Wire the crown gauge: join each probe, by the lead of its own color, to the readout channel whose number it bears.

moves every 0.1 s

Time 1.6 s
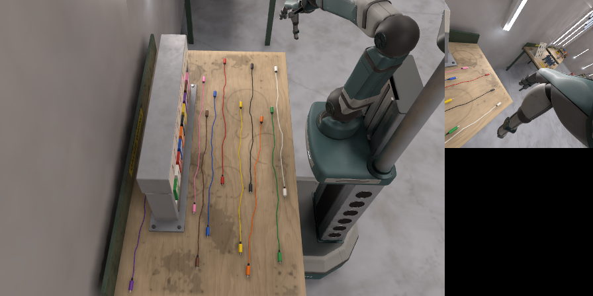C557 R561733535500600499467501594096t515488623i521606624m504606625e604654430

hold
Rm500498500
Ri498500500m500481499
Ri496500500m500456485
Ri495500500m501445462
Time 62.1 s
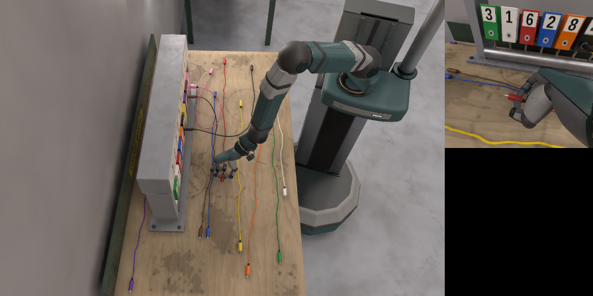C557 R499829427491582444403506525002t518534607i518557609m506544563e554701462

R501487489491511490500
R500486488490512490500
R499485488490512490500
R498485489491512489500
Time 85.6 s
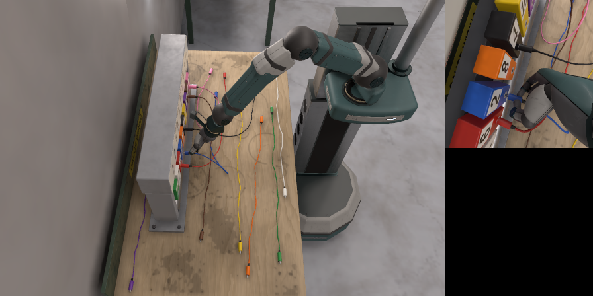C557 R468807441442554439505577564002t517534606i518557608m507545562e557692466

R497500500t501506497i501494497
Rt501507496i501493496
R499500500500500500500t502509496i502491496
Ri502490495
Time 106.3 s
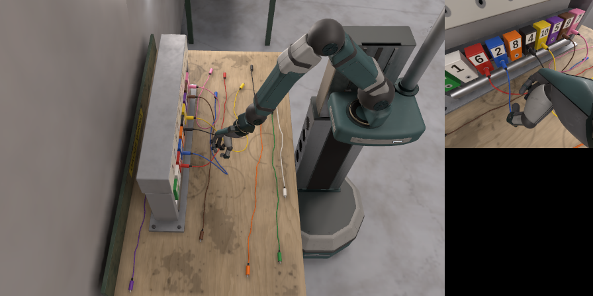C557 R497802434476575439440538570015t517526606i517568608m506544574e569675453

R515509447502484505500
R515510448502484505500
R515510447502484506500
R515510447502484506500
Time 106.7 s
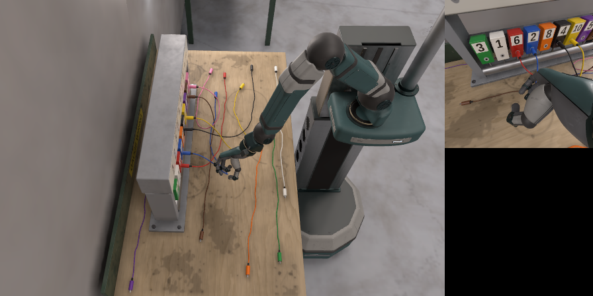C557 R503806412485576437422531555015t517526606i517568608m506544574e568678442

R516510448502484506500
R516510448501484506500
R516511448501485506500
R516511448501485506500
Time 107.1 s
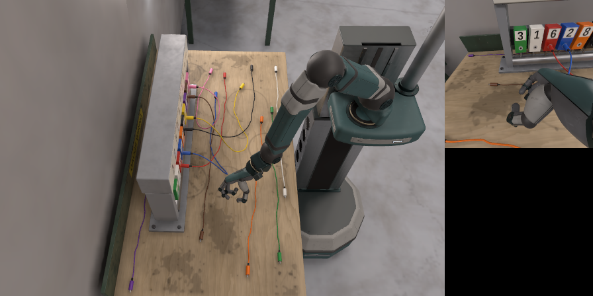C557 R510811391493576436410522536015t517526606i517568608m506544574e567683431

R517511448501485506500
R518512449501485506500
R518512449500485507500
R518512449500486507500
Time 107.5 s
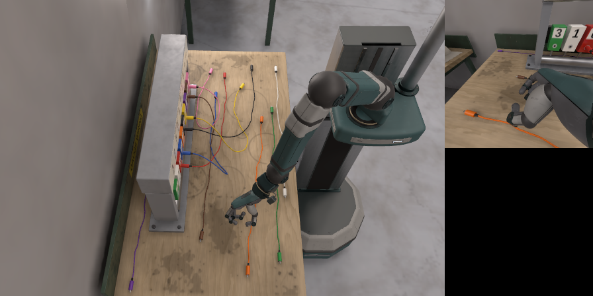C557 R516815372499577436403514518015t517526606i517568608m506544574e568689419

R518512450500486506500
R518512451500486506500
R517510456500488506500
R515509463499490505500
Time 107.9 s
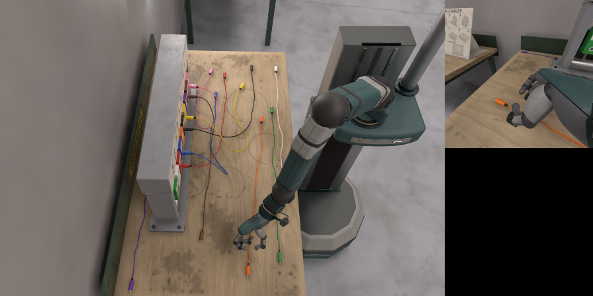C557 R524821350505578437400504497015t517526606i517568608m506544574e571697408

R511506472499493504500
R507504481499495503500
R505503488500497501500
R504502491500498501500
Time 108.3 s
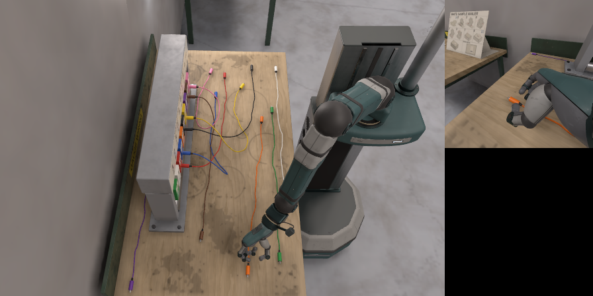C557 R527823343507577437400500490015t517526606i517568608m506544574e573701403

hold
hold
hold
R491511496501500500500
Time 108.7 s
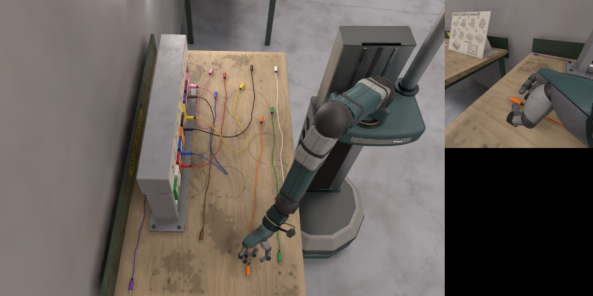C557 R527823342507577437401500489015t517526606i517568608m506544574e573701403

R482522492503500500500
R483526494
R490522498t500505500i500495500
R496516500
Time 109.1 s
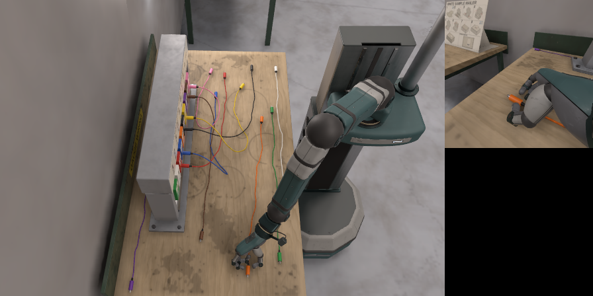C557 R521833340507579439401500489012t517528606i517566608m506544574e569711401

R499511500i500495500
R499506501i500495500
R499503501t500501500i501495500
Rt500501500i501495500
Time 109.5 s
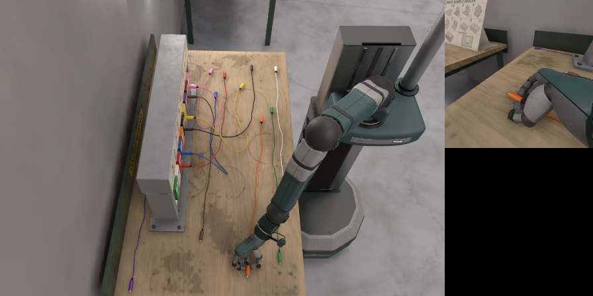C557 R521835340506579439401500490007t518531606i518561608m506544574e569714400

Rt500503500i501495500
R501502500t500504500i501495500
Rt500500499i500499499
Rt500502498i500497497m500500499
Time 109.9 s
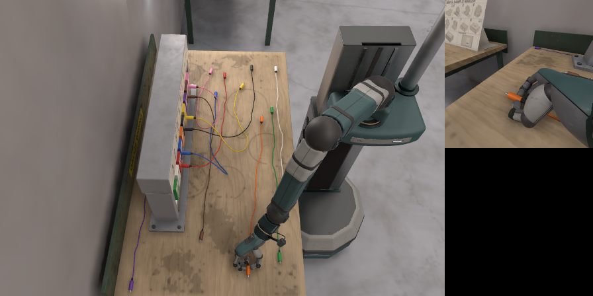C557 R521835340506579439401500490004t518532606i519558608m506544574e569714400

Rt500505497i500495496m500500497
hold
Rt500505498i501494498m500500497
Rm500500497
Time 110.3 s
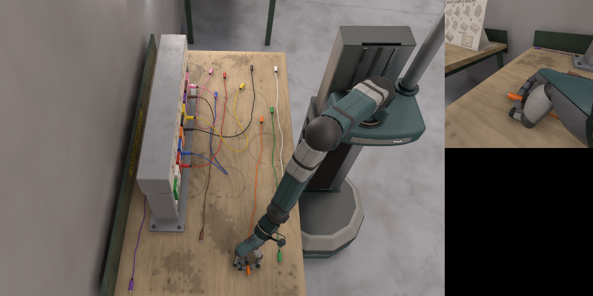C557 R521835340506579439401500489002t518534605i518558607m506544570e569714400

Rm500500497
Rt500506498i501492497m500500497
R500498500t501509496i502490494m500500497
R500494500i502489494m500500497
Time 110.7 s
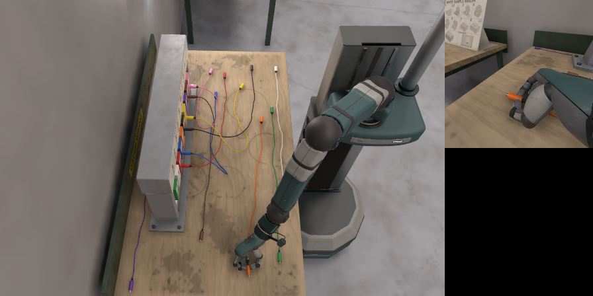C557 R521835340506579439401500489002t518534606i518557608m506544566e569714400

R500488500m500500497
R500483502499501499500t501505498i502493496m500500497
R499479510499504497500t500504499i501494497m500501498
R497476519498507495500
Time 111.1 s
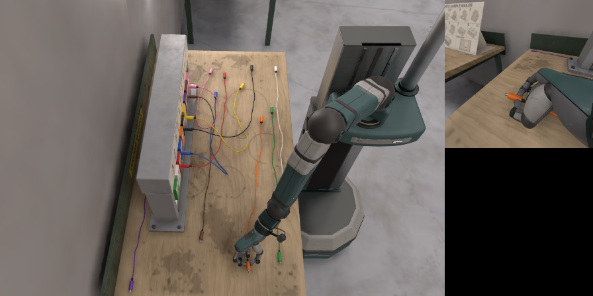C557 R521827343506578438400503493002t517534606i519558608m506545563e570707402

R495475532497511493500t501504498m500501499
R493476542497514491500
R491480546497515491500t501505498i501493497
R491483547497515492500t501506497i502492496
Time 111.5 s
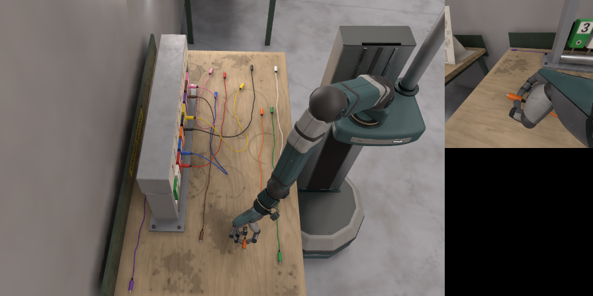C557 R517818360502574433402515513003t518534606i518557608m506545562e569695411

R491486548497516492500t501507497i502491495
R491488548496516492500t501509496i502490494
R491489547496516493500t501510495i501489493
R490490546496516493500t502511495i502488493
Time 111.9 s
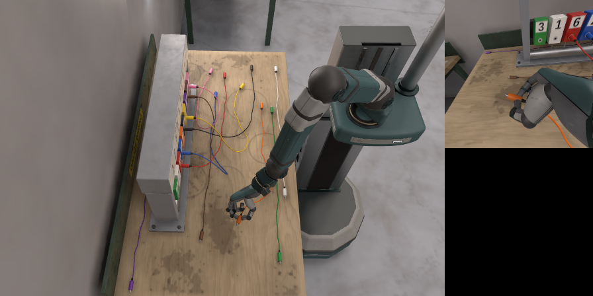C557 R514812379494571429410526534002t517534606i518557608m506545562e568687422

R490492545497516493500
R490493545496516493500
R490493544496517494500
R490494544496517494500t501509496i502490494
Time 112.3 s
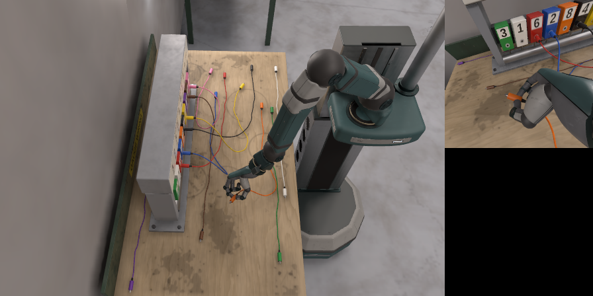C557 R509809398483567428424537553002t518534606i519557608m506545562e568682431

R490495543496516494500t501508497i501491495
R489496543496516494500t501506497i501492495
R489497543496517494500t501505498i501493496
R488497542496517495500t501504498i501494496
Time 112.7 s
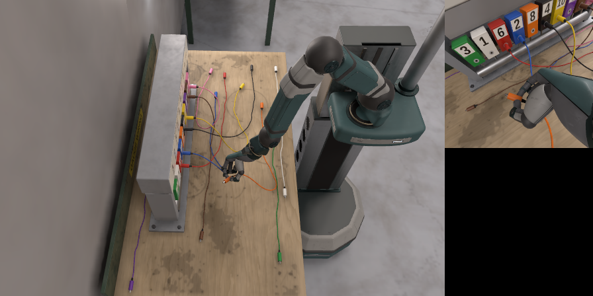C557 R505807415471565429442547567002t517534606i518557608m506545562e567679440

R487498542496517495500t501505498i501493496
R486498542496517495500t501504498i501494496
R485499541496517496500t501505498i501493496
R484500541495517496500
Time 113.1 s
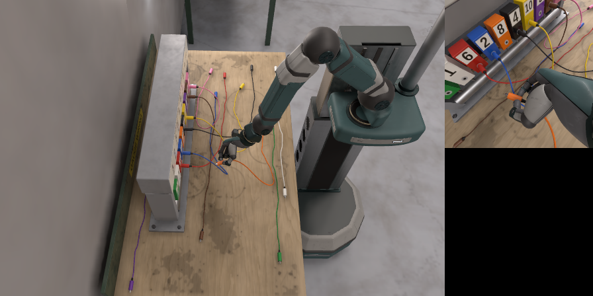C557 R498807432458562434463555575003t518534606i518557608m506545562e566678449

R482501542495517496500
R480501541495517495500
R474501540495516495500t501506497i502492495
R469502536495515496500t501507497i502491495
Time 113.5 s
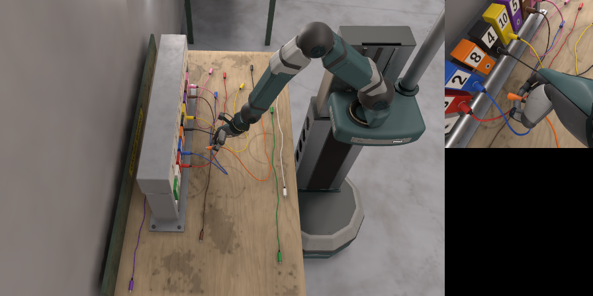C557 R488807448447561441486563577002t518534606i519557608m506545562e564680456

R469502526496512497500t501509496i502490494
R472501515497508498500i502489494
R479500507t502511495i502488493
R486500503
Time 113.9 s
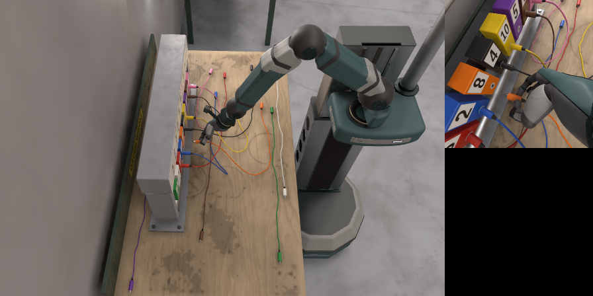C557 R477808454443560444495566575002t517534606i520557608m506545562e560685459

R493499502t501510495i500489494
R497499501t501506497i500493496
Rt501505498i501494497
hold
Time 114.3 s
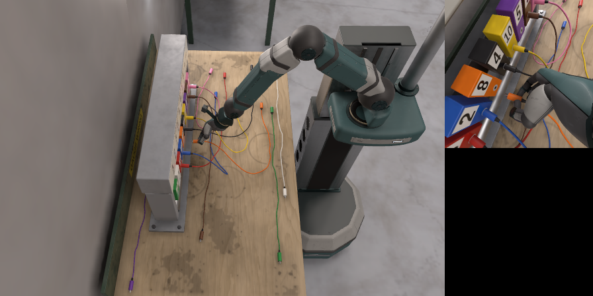C557 R476808454443560444495565575002t517534606i518557608m506545562e559685459

hold
hold
hold
R495501501497505498500
R489501502495508497500
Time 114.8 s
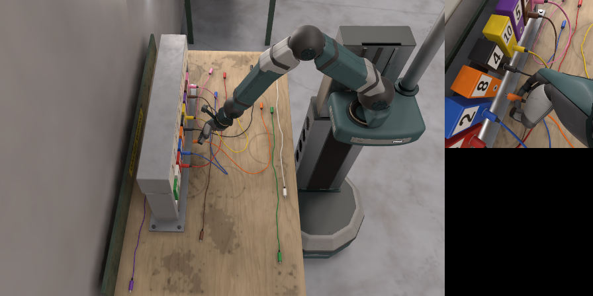C557 R475808454442560445498567575002t517534606i518557609m506545562e559686459

R487501502497506497500t501506497i502493496
R488500501t501507497i502492496
R490499500t501508496i502491495
R492499500t501510495i501489494
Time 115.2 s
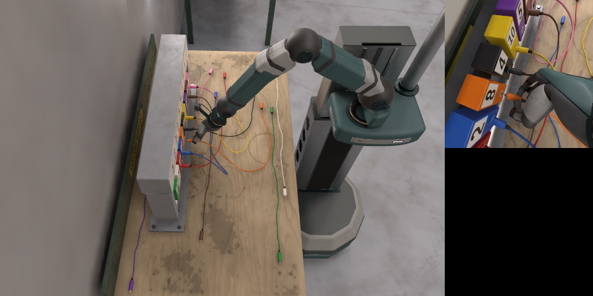C557 R470808455441560446504569573002t517534606i519557609m506545562e557688459

R494500500t501511495i501488493
R495500499
R496500499t502512494i503488493
R495500498
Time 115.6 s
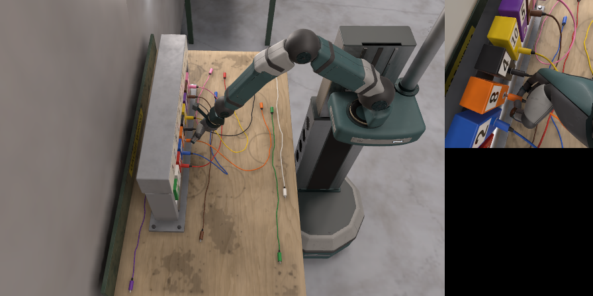C557 R469808455441560447504569572002t517534606i518557608m506545562e556689460

R496500498
hold
hold
hold
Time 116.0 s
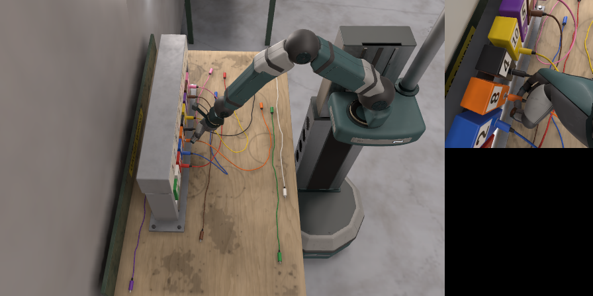C557 R468808455440560447504569572002t516534606i518557608m506545562e556689460

hold
R497500497497506503500t503517490i504483488m500500501
R496500497494511504500t504522487i505479485
R495499497495508503500t504522486
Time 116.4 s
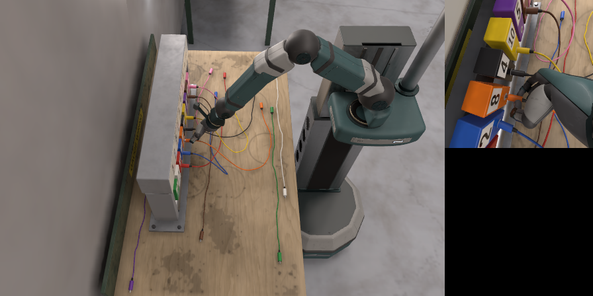C557 R468808455434556449508572569002t516534606i518557608m506545563e556689459

R494498498
R492498498i505478484m500500499
R491497498
R492497498
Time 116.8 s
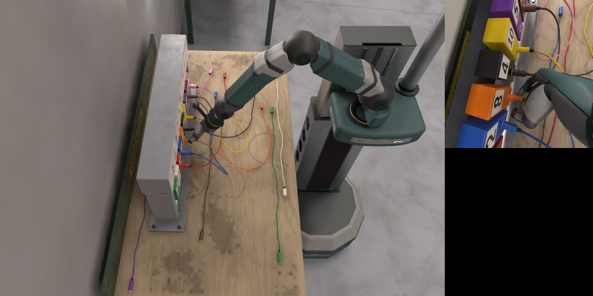C557 R466807455433555450509573567002t515535606i518557609m506545563e556690459

R492497498
R493498498
R492498498
R491498498
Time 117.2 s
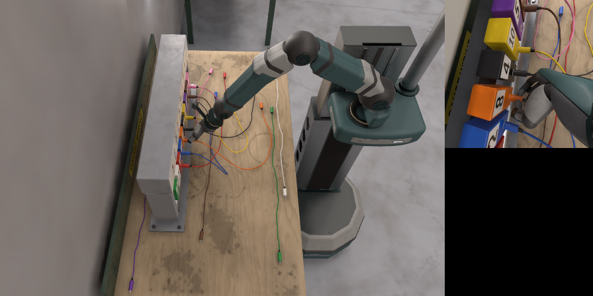C557 R466807455433555450510573567001t515535606i518557609m506545562e556690459

R491498499
hold
R490497498
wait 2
R497499499
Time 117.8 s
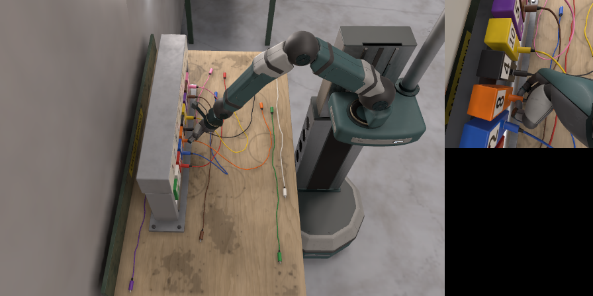C557 R466807455433555450510573567001t515535606i518557609m506545562e556690459

R502500499500500500500
R503500499
Rt505523485
hold
hold
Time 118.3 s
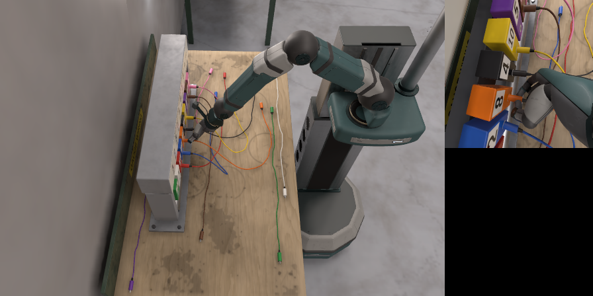C557 R466807455433555450510574567001t515535606i518557609m506545562e556690459

R501500500t505521487i505480485m500500501
R500500500t503511494i502491492m500499505
Rt502498500i500504498m500497508
Rt502493500i499510499m500499507
R501499501t502491501i499510500
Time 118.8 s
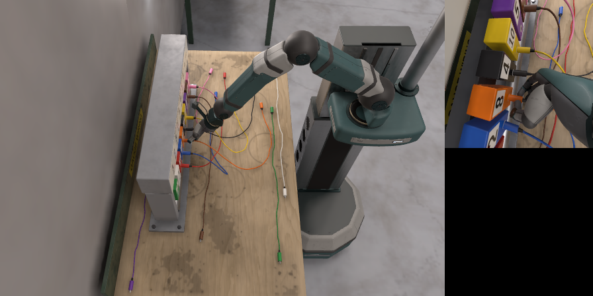C557 R466807455433555450510573567004t517532606i518560607m506543569e556690459

R502499501i499509500m500500502
R505498502500501500500t500498500i499507500m500500504
R508495505
R512491509500501500500
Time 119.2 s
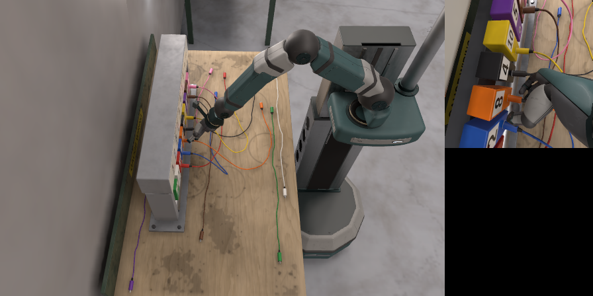C557 R466807456432555451510574567014t518526607i517568607m506543573e557689459

R515488511501501501500t500501500
R517483508503496504500i500501500
R518480502506491506500i500499500
R519481497507489507500
